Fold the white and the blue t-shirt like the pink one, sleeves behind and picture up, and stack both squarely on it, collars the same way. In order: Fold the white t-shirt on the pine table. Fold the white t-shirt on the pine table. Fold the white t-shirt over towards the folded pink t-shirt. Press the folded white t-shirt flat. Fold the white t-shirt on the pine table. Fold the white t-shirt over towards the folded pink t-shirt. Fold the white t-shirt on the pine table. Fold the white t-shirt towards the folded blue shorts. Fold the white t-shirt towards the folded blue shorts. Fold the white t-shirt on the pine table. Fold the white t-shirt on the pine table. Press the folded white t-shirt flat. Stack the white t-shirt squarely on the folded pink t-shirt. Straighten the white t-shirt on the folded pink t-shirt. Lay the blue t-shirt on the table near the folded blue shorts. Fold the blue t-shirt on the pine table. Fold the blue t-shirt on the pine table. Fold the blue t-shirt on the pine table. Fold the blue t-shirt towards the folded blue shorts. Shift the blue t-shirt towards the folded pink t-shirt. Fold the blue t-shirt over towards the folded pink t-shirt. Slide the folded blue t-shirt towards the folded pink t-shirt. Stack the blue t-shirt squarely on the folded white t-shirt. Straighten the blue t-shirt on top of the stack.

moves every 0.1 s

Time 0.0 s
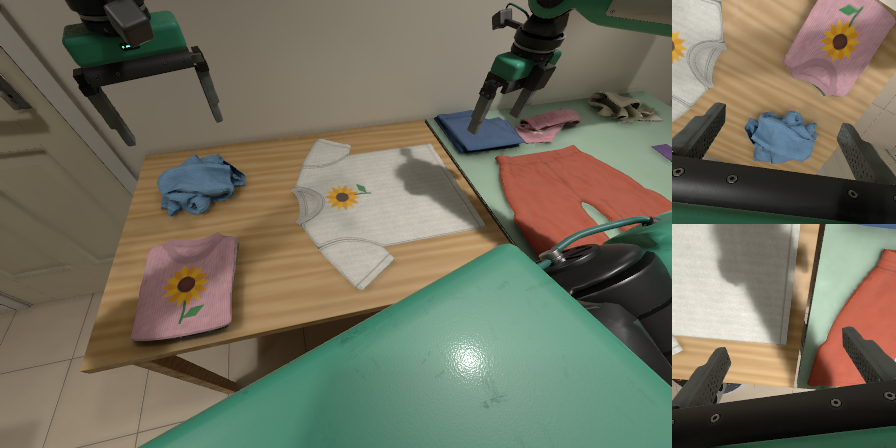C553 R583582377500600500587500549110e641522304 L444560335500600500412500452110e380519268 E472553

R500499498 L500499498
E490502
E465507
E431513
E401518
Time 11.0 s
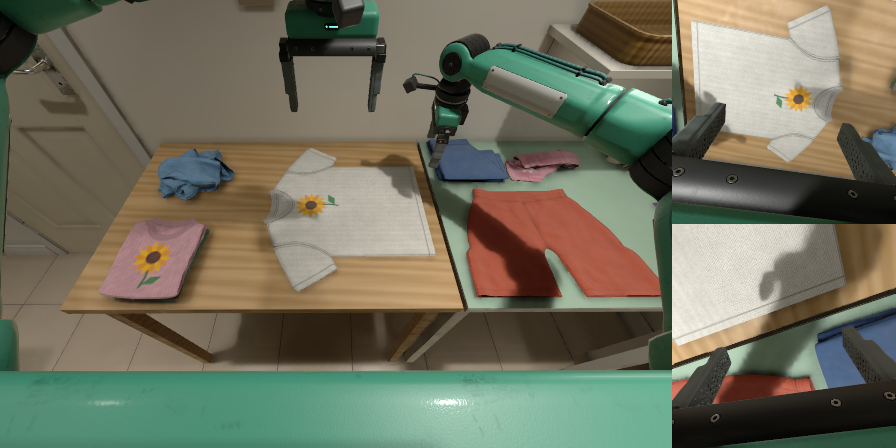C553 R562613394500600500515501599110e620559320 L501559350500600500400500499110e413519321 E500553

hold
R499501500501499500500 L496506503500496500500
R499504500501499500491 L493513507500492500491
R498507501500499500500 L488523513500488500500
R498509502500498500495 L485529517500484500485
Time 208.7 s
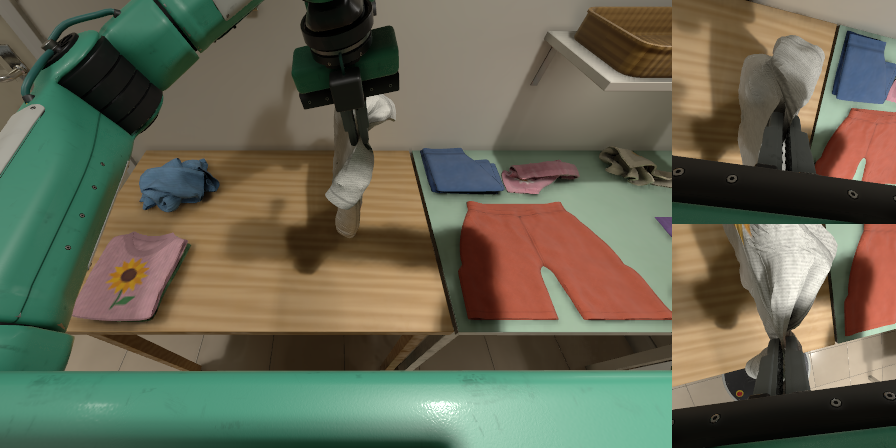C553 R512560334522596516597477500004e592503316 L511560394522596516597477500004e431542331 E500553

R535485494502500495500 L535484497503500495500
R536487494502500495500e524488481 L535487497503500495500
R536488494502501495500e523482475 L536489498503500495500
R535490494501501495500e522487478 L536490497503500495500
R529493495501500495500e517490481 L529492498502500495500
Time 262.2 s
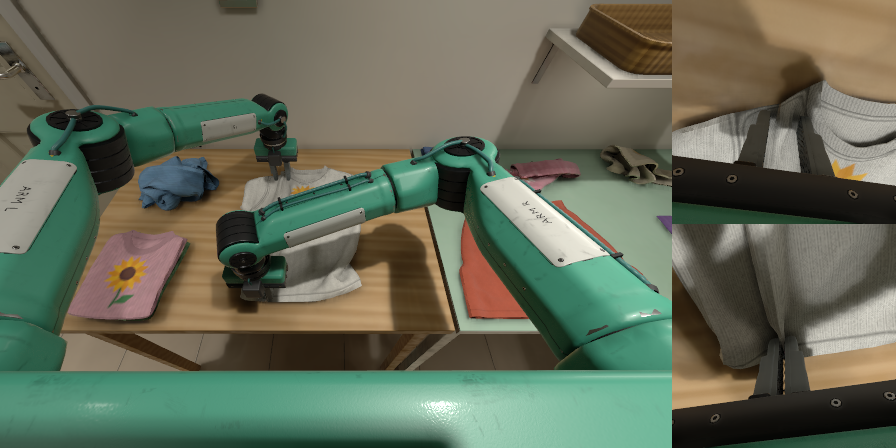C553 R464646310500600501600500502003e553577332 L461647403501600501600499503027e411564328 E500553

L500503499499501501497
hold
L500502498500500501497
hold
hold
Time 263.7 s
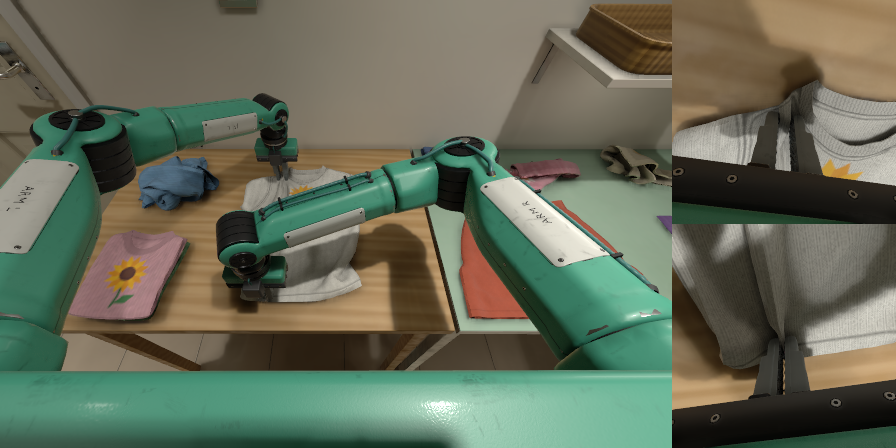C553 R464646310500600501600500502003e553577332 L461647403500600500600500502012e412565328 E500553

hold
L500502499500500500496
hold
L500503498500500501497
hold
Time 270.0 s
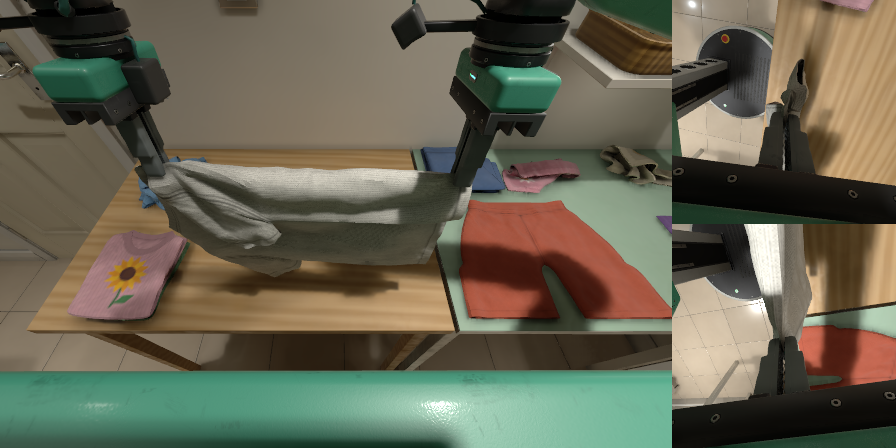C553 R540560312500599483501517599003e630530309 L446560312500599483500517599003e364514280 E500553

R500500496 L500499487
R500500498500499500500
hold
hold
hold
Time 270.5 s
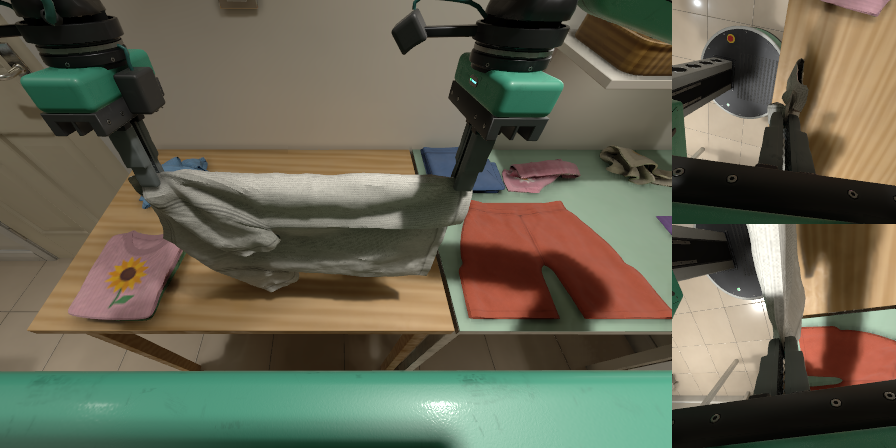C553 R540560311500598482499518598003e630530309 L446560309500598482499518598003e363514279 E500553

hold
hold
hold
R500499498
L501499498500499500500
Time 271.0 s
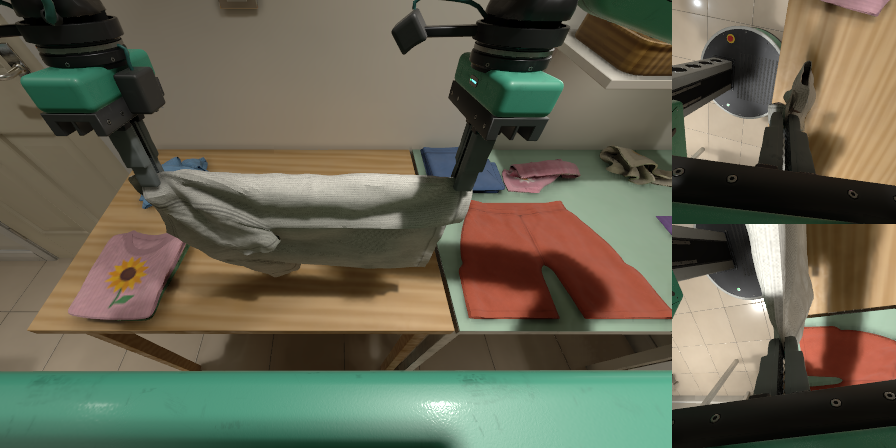C553 R540560310500598482499518598003e630530309 L446560309500598482499518598003e363514279 E500553

hold
hold
L500500499
hold
hold
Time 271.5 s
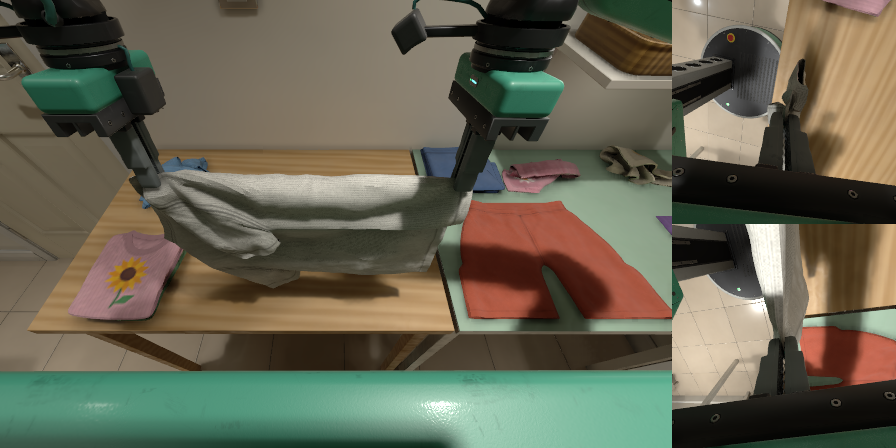C553 R540560310500598482499518598003e630530309 L447560309500598482498518598003e363514279 E500553

L500499499
R500501501 L500500501
R500504507499499500500 L500503506
R501508513 L499507513499500500500
R501512520499500500500 L498512520498500499500
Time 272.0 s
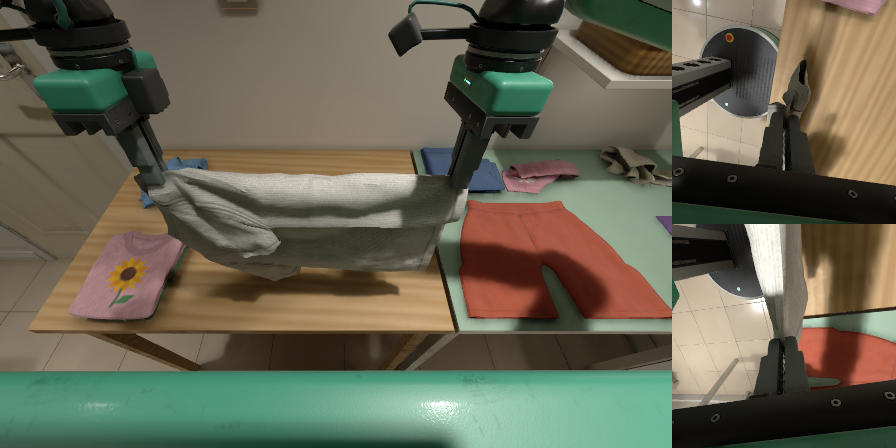C553 R540562314500598481498519598003e629532310 L446562312500598482498518598003e363515281 E500553

R501515525498500500500 L499515524498500499500
R501517526 L499517525498500500500
R501518525499499500500 L500518525
R500519524499500500500 L500519524499500500500
R500519524499500500500e495509506 L500519523499500500500
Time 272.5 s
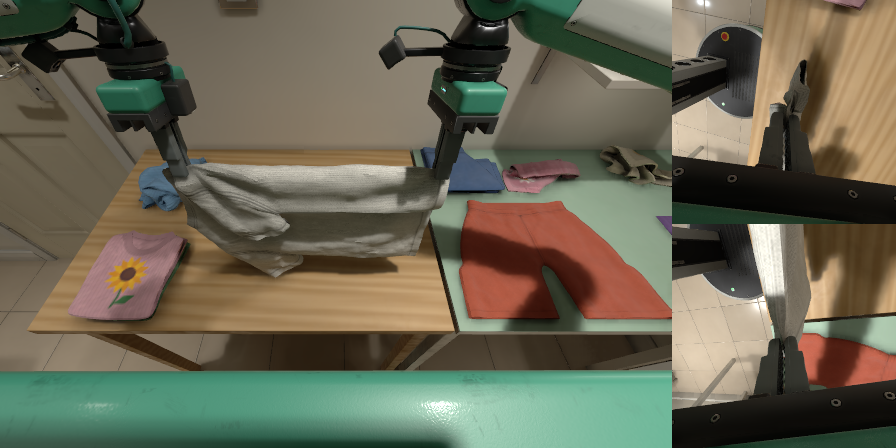C553 R540571327500598478498522597003e627539313 L446571325501597478499522597003e366520288 E500553

R500520523499500500500 L500520523499499500500e510505515
R500520523499500500500 L500520523499499500500
R501521522499500500500 L500520523499500501500
R501521522499500500500 L500521522
R500521522 L500522522499500500500
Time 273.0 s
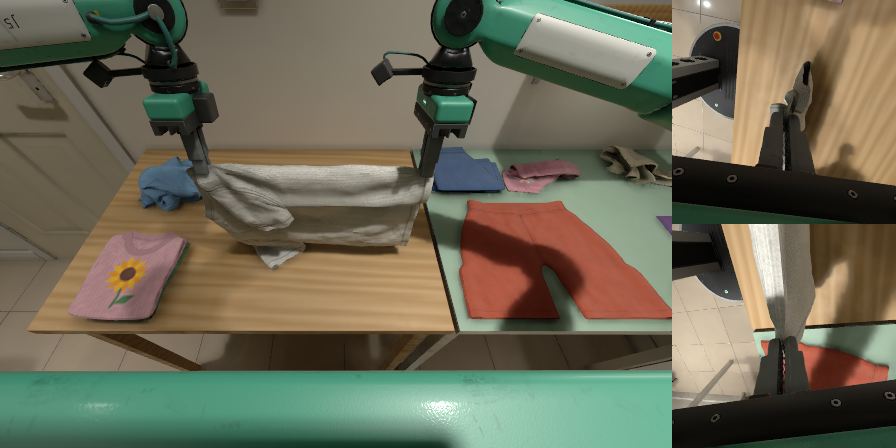C553 R540583340501597475498525597003e624544316 L445583338500597475498525597003e371523295 E500553

R500521522499499500500 L500522522
R500522522 L499522522499500500500
R500522522499500500500 L500521522
R500522522499500500500 L500521521499500500500
R501521522499500500500 L500522521499500500500
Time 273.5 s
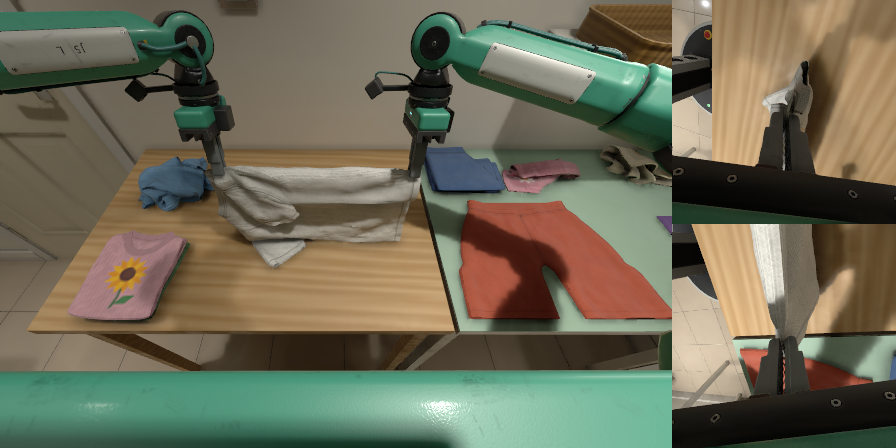C553 R540595352501596473498527596003e620551320 L445595350501596473499527596003e376529303 E500553

R500522521499500500500e488509508 L500522522
R500522521e489508507 L500522522499500500500
R501522521499500500500e487509508 L500522521
R500522522 L500522521499499501500e517511516
R500523522499500500500 L500522521e518511516
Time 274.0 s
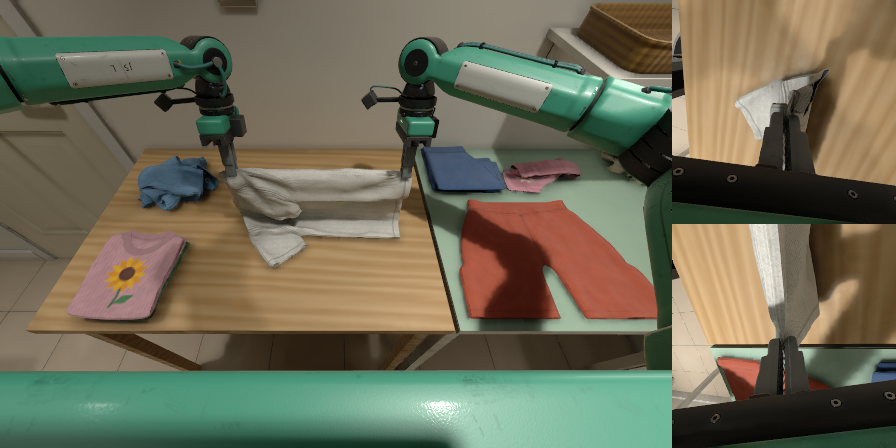C553 R540607364501595470498530595003e614555323 L445607363501595470498530595003e383535311 E500553

R500522521 L500523521499500500500e519512516
R501524520499500500500 L500523521e518516515
R500523521 L500522521499500500500
R500523521499500500500 L500522520
R500522521 L500523520499500500500
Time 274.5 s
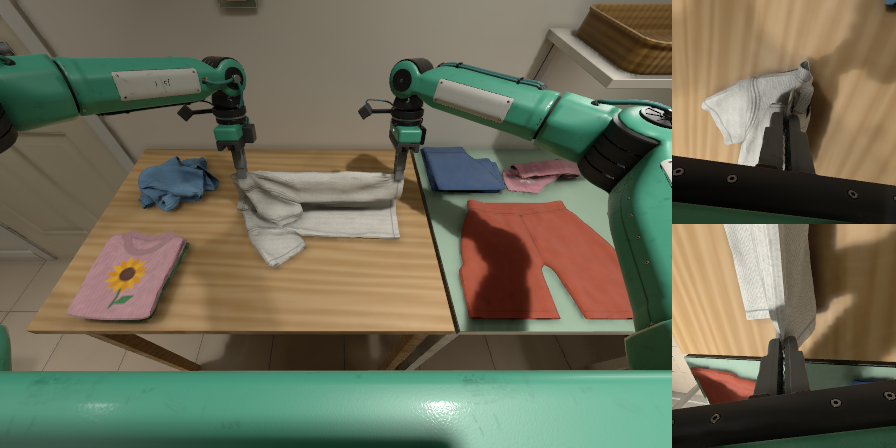C553 R539620376501595468498532595003e605561327 L445619374501595468498532595003e391543318 E500553

R500522521499500500500 L500523520499500500500
R500523521499500500500 L500523520499500501500
R500523520498500500500 L500522521499500501500
R501523520 L500522521498500500500
R501522521498500500500 L500522521498500500500
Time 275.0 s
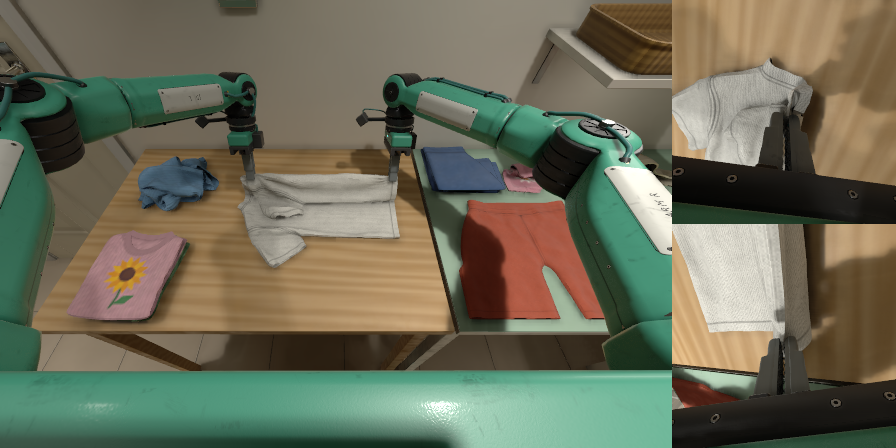C553 R539632387501594465498535594003e593568331 L444632386501594465498535594003e403553325 E500553

R500523521498500500500 L500522520498500501500
R500523521498500500500 L500522520497500501500
R500521519498499500500 L500520519497500500500
R500516515498499500500 L501516515498500500500
R500510509 L500510508
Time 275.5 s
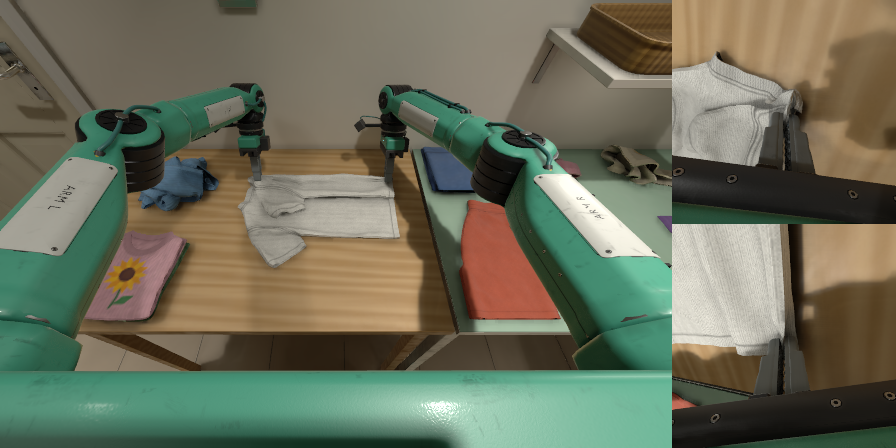C553 R539644398500591460498540591003e569575333 L444644397502591460498541591003e424567330 E500553

R500503502500500499500 L500503501
R501499498
hold
hold
hold
L500499497
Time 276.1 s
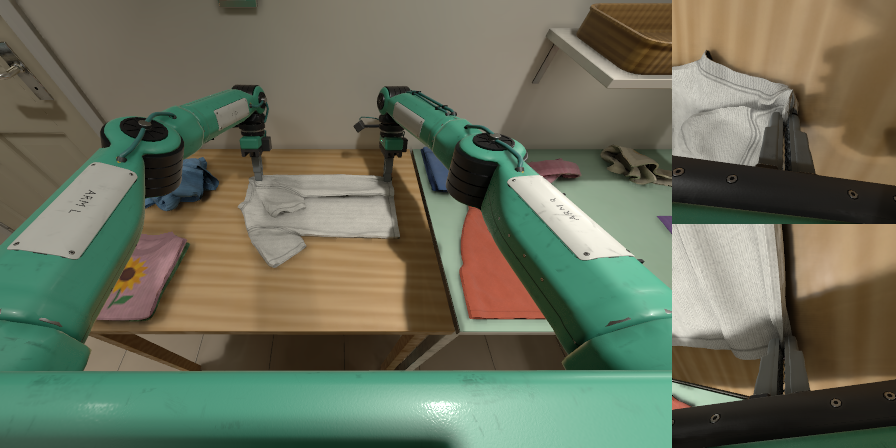C553 R539645400501591459498541591003e562576333 L444645398501592460498540591003e428569330 E500553

L500499496
L500499495
hold
hold
hold
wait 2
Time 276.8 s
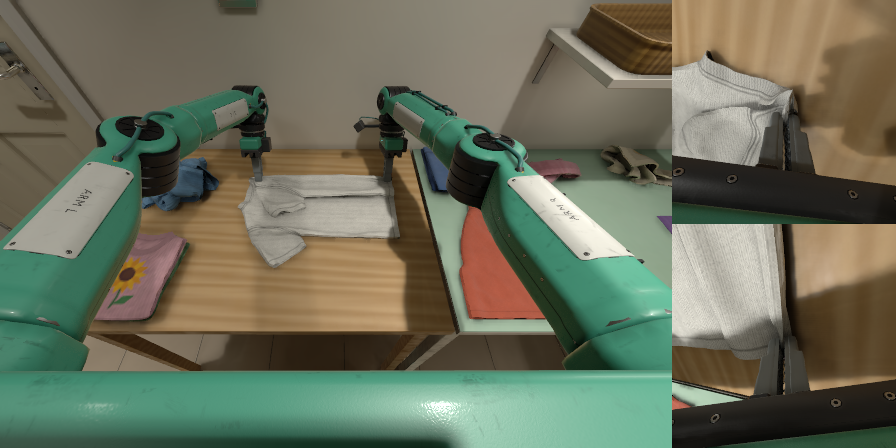C553 R539645400501591459498541591003e562576333 L444645397501592460498540592003e427569330 E500553

R500498496500500500511 L500498497500500500510
R500497496500500500519 L500497497500500500518
R501496496 L499496497
R502494496 L500495498
R501491496 L500491499
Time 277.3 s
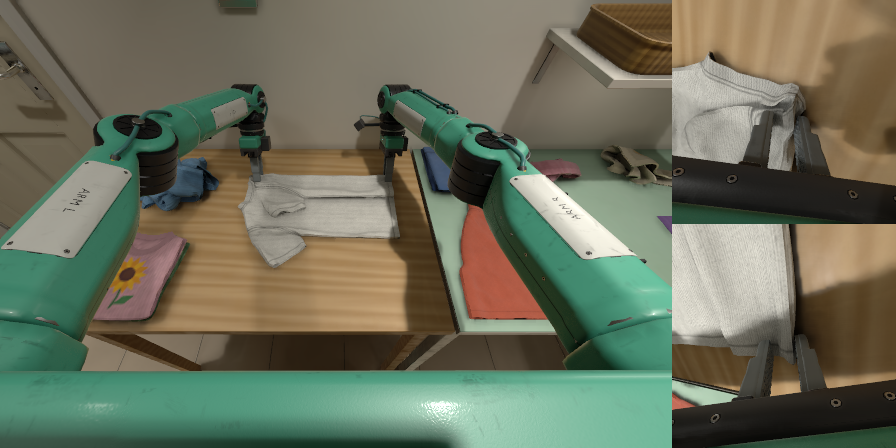C553 R539644400501591459498541591022e563575333 L444644397501591460498540591021e426568330 E500553

R500486497 L501486499
R500478496 L500477497
R501473495 L500473496
R501480495 L500481496
L500493496
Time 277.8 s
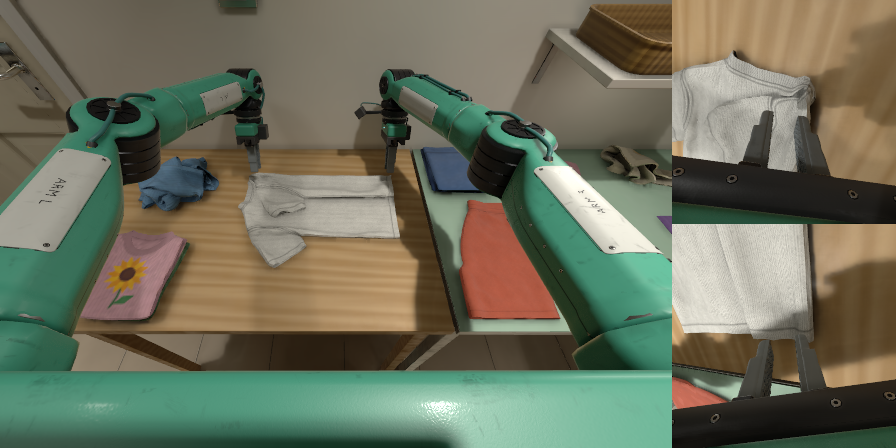C553 R539635400501592460498540591022e570571334 L444635397501592460498540592021e422562331 E500553

R500499497 L500499498
hold
hold
hold
hold
hold
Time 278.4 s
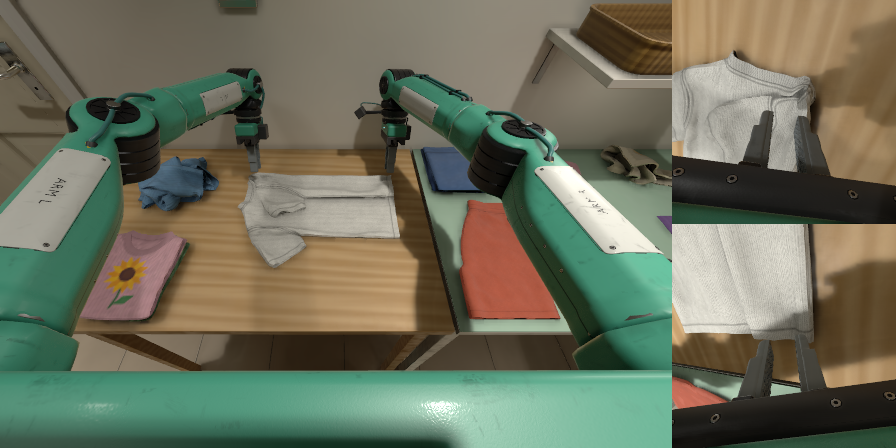C553 R539635399501591459498541591022e570571334 L444635397501591460498540591021e422562330 E500553

R501498497
L500498498
hold
R500499497
L500499498
R500497494502500500504e508496501 L502497495501500500505
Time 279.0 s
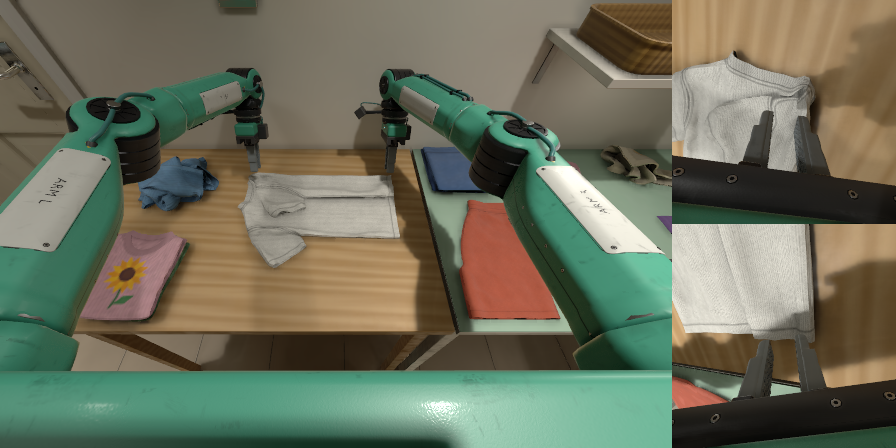C553 R539634399501591459498541591022e571571334 L444634397501591460498540591021e423562330 E500553

R500494488505500500500 L505494488504500500500
R501490481508500500508 L509489479508500500508
R500488475511501501500 L513485470511500500500
R500487472512501501505 L515485465513500500505
R499488469512500501500 L516487462513500500500e464474484
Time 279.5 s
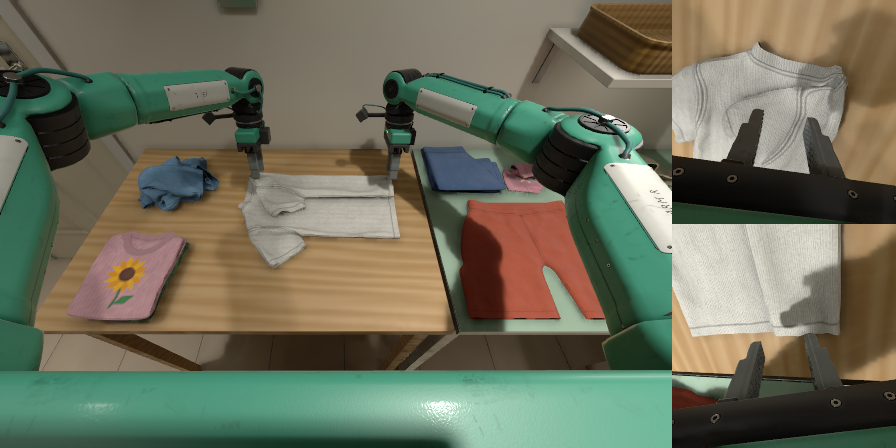C553 R539630390501597474499526597040e596566330 L449629386500597474498526597039e402549324 E500553

R499492467511500500500 L517491459511500499500e470478484
R499496466510500500500 L516495457509500499500e476484486
R499499467508500501500 L515499456508500500500e481489488
R499502467506500501500 L514502456507500500500e484491489
R499506467505500500500 L513505456506500500500e489493492
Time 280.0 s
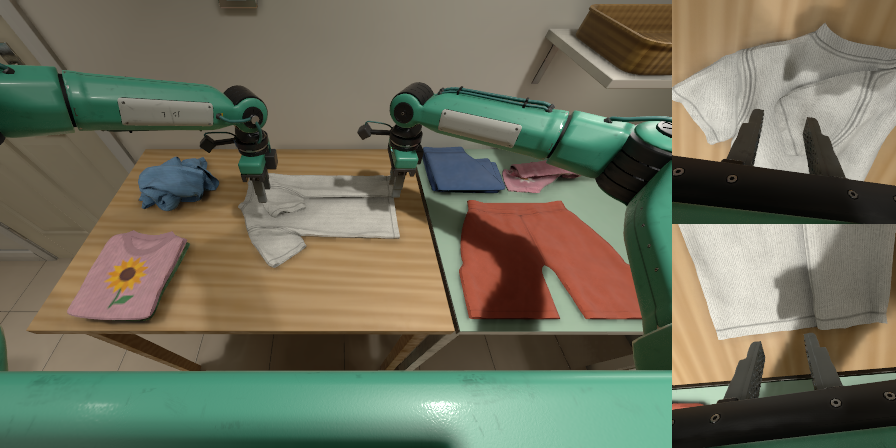C553 R539629373500600492498508600040e614564323 L458628365500600492498508600039e388540316 E500553

R498509468505500500500 L512507456505500500500e492495494
R499511469504500500500 L511510456504500499500e495498496
R499514470503500500500 L510514456503500499500e497502498
R499514472502500500500 L509515459e498505500
R499512478501500500500 L507513467
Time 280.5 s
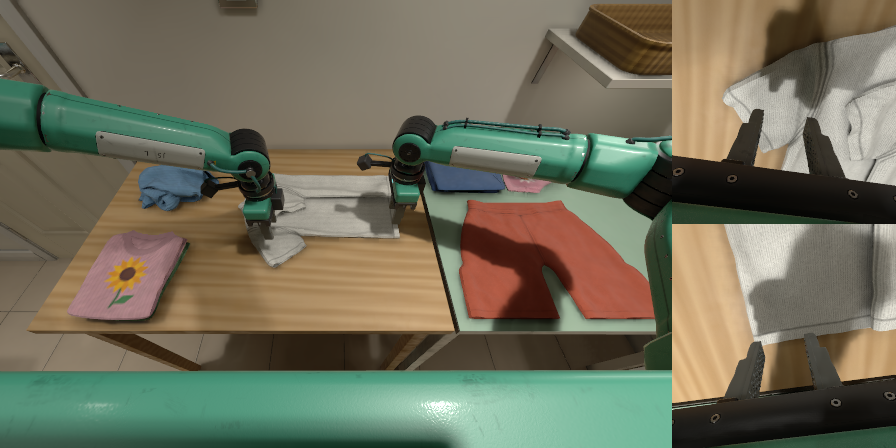C553 R538635358500600499498501600040e622566318 L464634342500600499498501600039e385539313 E500553

R499509485 L504509478500500500500
R499505492 L502505488
hold
hold
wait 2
R500499500
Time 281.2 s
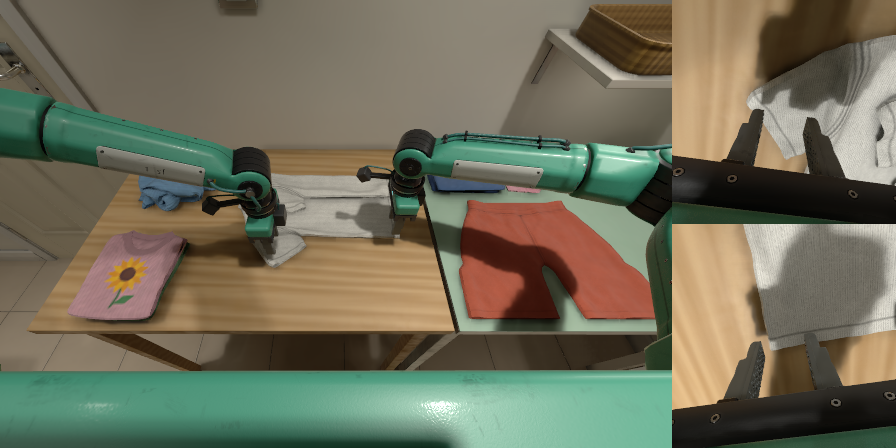C553 R538638354500600500498500600040e623568317 L465637337500600499498501600039e385540314 E500553

R500499501 L499500501
hold
hold
hold
R500500498 L501500495
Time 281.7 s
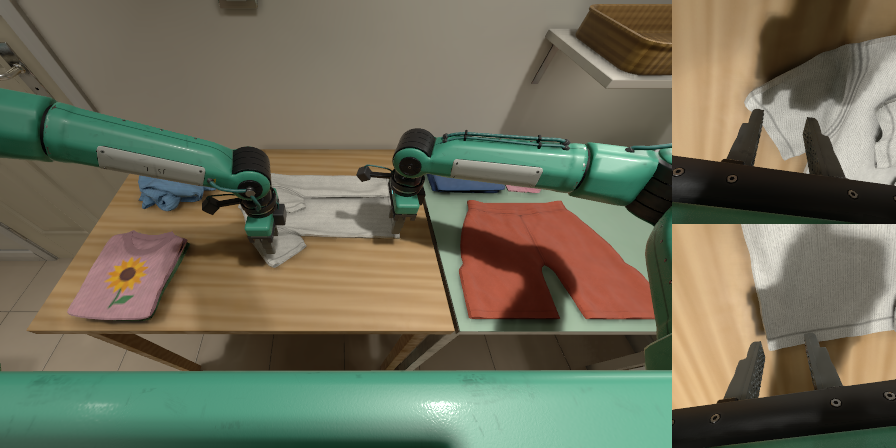C553 R538638355500600499498500600040e623568317 L465637337500600499498501600039e385540314 E500553

R501501497501500500495 L501502490
R502504496 L500506485
R502507495500500500500 L500509484
R501512496 L500514488e495525500
R500515497 L500517494e491540498
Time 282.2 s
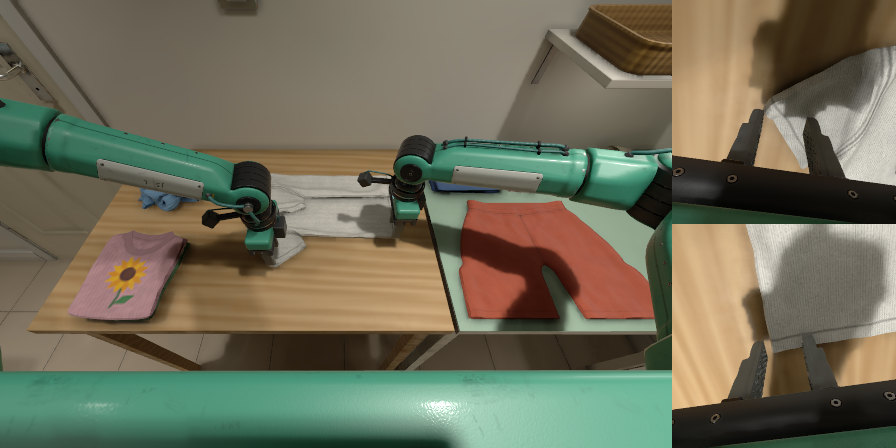C553 R539642353500600500498500600035e623570317 L465641331500600499498501600039e384545314 E500553

R500515498 L499517498e493534498
R500510499 L500511499e499518500
R500505499 L501505499e502509501
hold
hold
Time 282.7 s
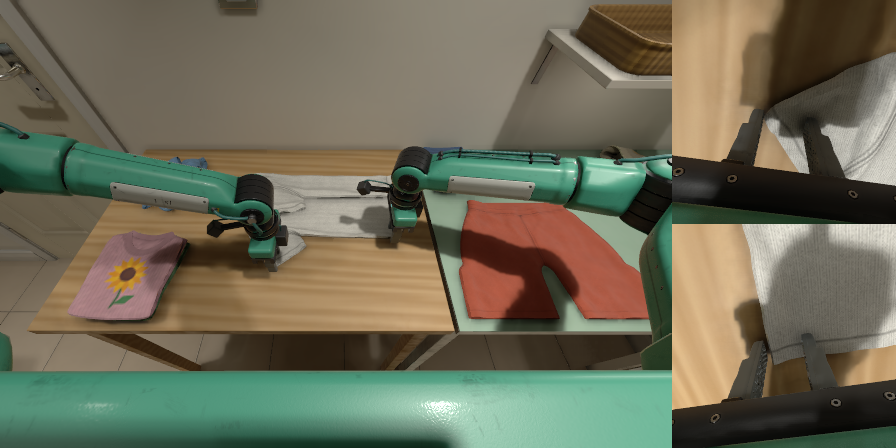C553 R539647353500600500498500600035e623572316 L465647331500600499498501600039e382555313 E500553

R500498499
hold
hold
R500500499 L500500499
R500501499 L500501499
R500502499 L500502499
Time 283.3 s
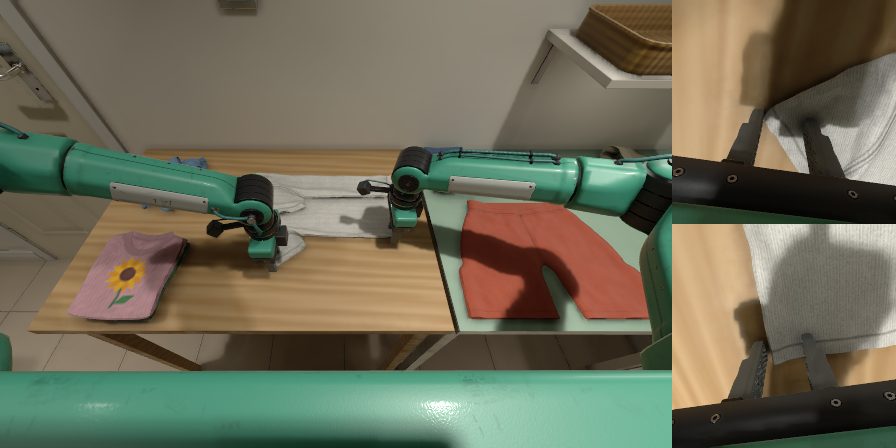C553 R539647353500600500498500600035e623572316 L465647331500600499498501600039e382555313 E500553

R500502499 L500502499
R500502499 L500502499
R500502499 L500502499
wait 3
R500502499
hold
hold
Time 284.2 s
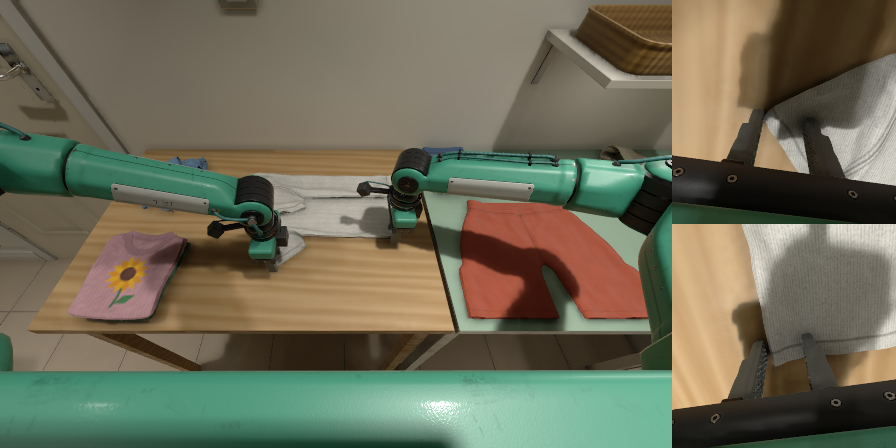C553 R539648353500600501498499600034e623573317 L465648331500600500498500600039e382555314 E500553

R500502499499500500495 L500502499500500500495
hold
R500501499
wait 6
R500502499
hold
hold
L500501498499501500497
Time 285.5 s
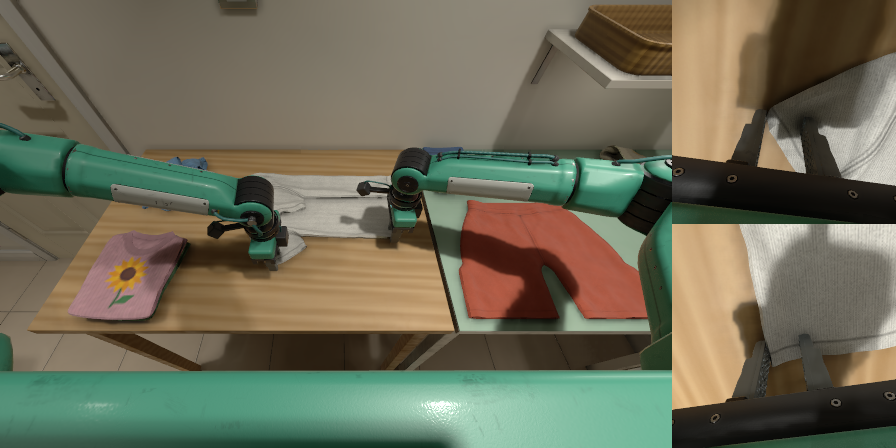C553 R539648353500600500498500600029e623573317 L465648331500600500498500600035e382555313 E500553

R500501499 L500502498499501500496
L500502499499500500509
hold
R500502499500500500496 L499502499500500500495
hold
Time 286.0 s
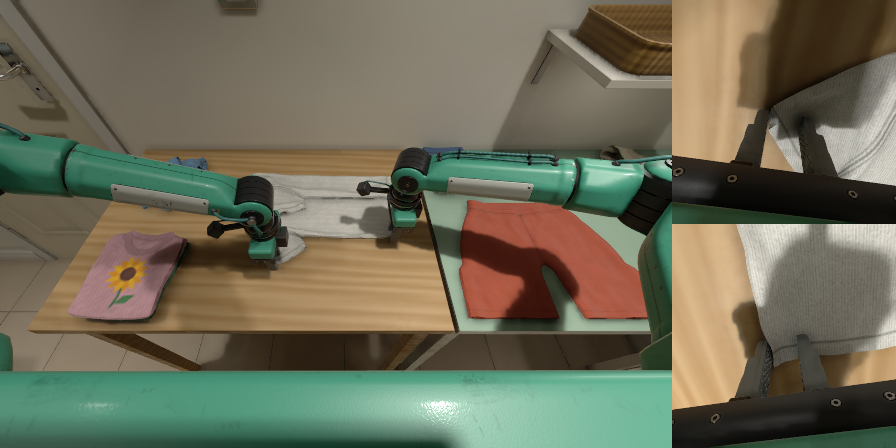C553 R539648353500600501498499600025e623573317 L465648331500600500498500600028e382555313 E500553

hold
hold
R500501498
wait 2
R500502499
R500502499499500500495 L500502498499500501495
hold
L500502499499500500497
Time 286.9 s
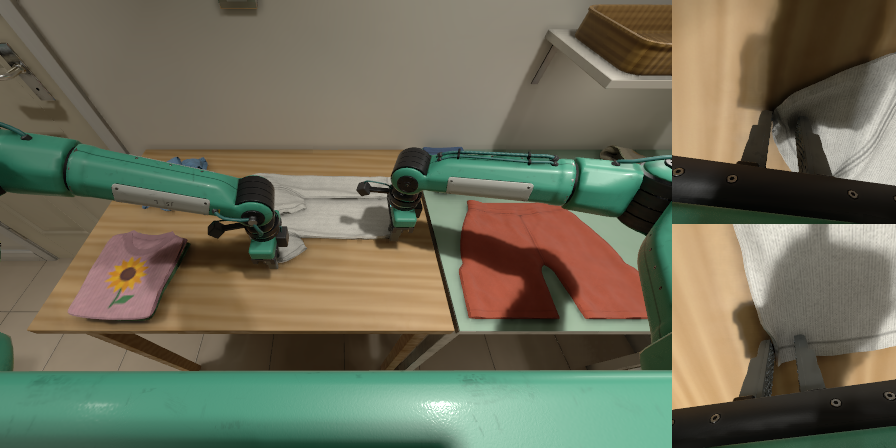C553 R539648353500600500498500600021e623573317 L465648331500600500498500600021e382555314 E500553

hold
R500501498500500500496 L499502498500500500497
hold
R500502498499500501497
hold
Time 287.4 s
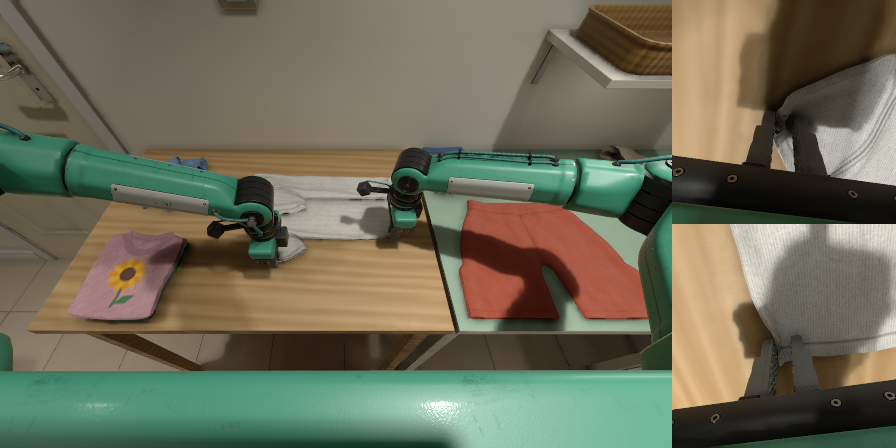C553 R539648353499600500498500600015e623573317 L465648331500600500498500600018e382555313 E500553

hold
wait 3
R500501498500500500503
hold
R501502499
R501502499499500500497
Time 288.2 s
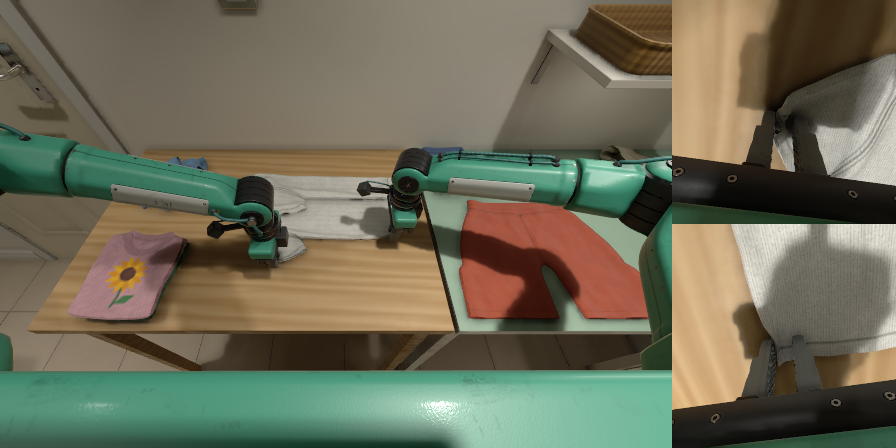C553 R539648353499600500498500600017e623573316 L465648331500600500498500600018e382555313 E500553

hold
R500502499 L500502499
hold
hold
hold
hold
hold
R500501499
hold
R500502499
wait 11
R500501499
hold
R500502499500500500500
hold
hold
hold
hold
hold
hold
hold
R500501499
hold
hold
R500502499
hold
hold
hold
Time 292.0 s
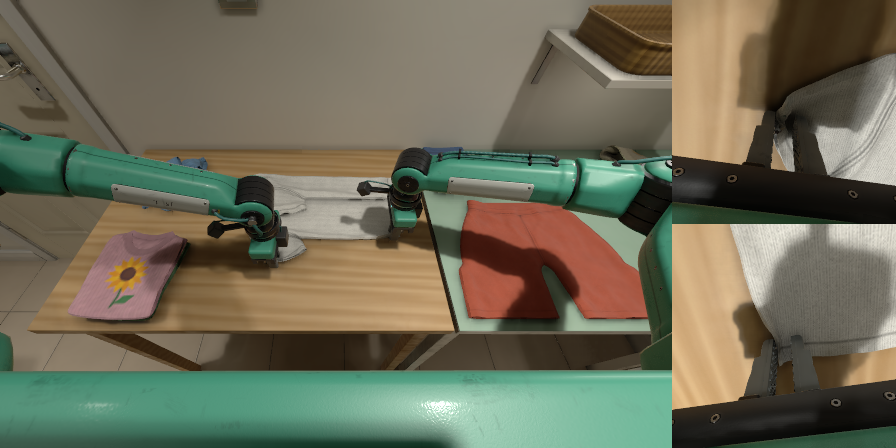C553 R539648353500600500498500600015e623573317 L465648331500600500498500600018e382555314 E500553

R500501499500500500497 L500502498499500500494
hold
R500502498
hold
R501502499499500500496 L499502499500500500496
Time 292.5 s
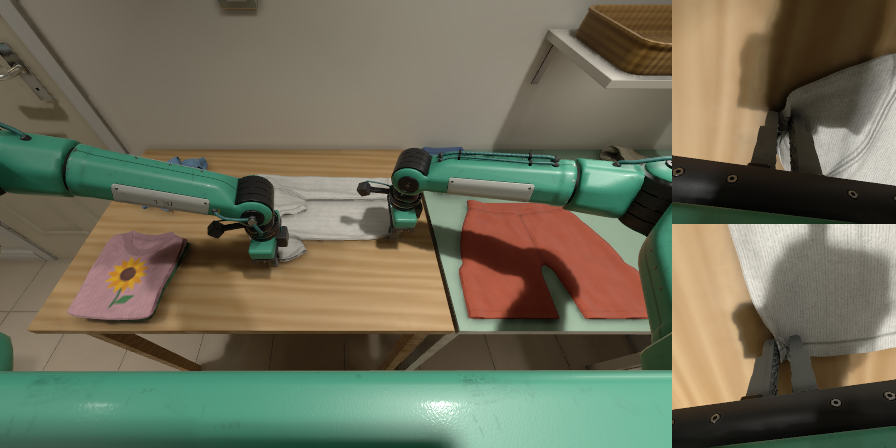C553 R539648353500600501498499600007e623573316 L465648331500600500498500600006e382555313 E500553

hold
hold
R500502499
R500502499500500500495 L500503498499500500495
hold
L499502498
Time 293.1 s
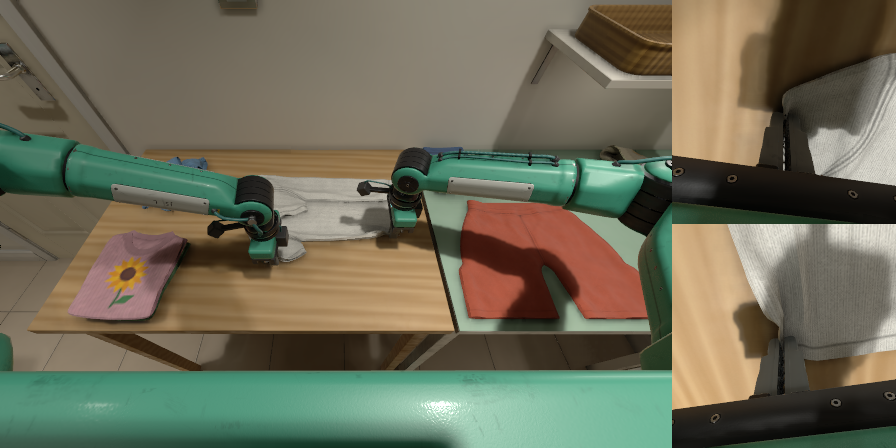C553 R539648353500600500498500600003e623573317 L465648331500600500498500600003e382555313 E500553

hold
hold
R501501498
hold
hold
R500501499
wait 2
R500499500 L500496501
R500496501 L500488505
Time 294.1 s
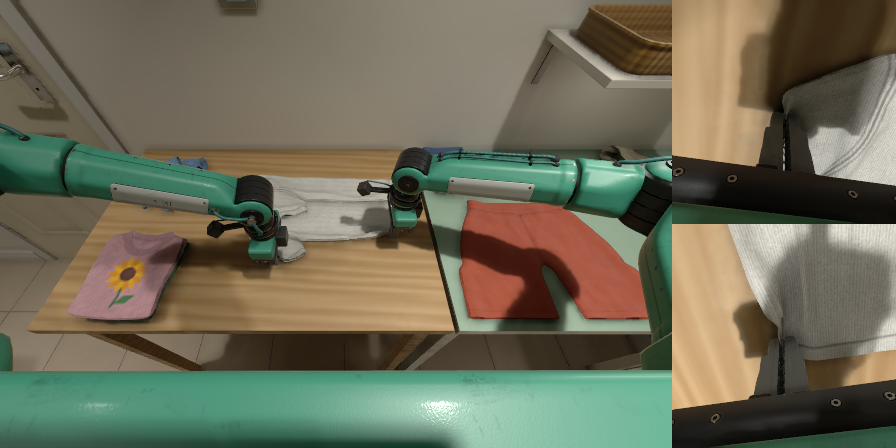C553 R539647353500600500498500600003e623573316 L465647331500600499498501600003e382555313 E500553

R500491502 L501479510
R501487503500501499500 L501472514
R501487504 L501471518
R500488505 L501474522
R500489507499500500500 L501477524499500501500
